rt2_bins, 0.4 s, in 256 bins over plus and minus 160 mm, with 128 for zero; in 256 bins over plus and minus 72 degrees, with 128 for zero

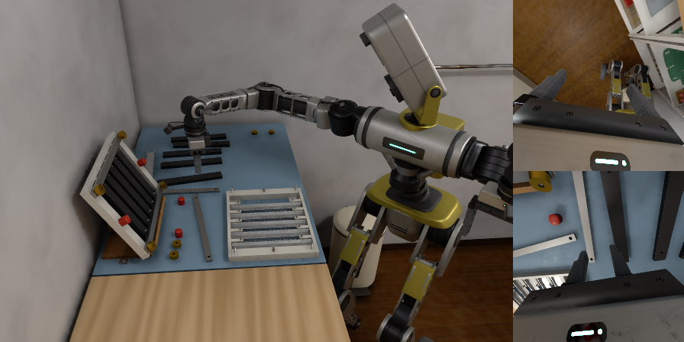R 363 -571 90, 0 -1 -100, -60 -80 1, 40. L 300 300 222, 0 0 -100, -7 -100 0, 110. Base. Camera 1129 361 818, -64 -56 -53, -66 75 0

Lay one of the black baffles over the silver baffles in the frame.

0 131 117 127 128 128 129 162 128 128 128 128 128 128 0 128 128 128
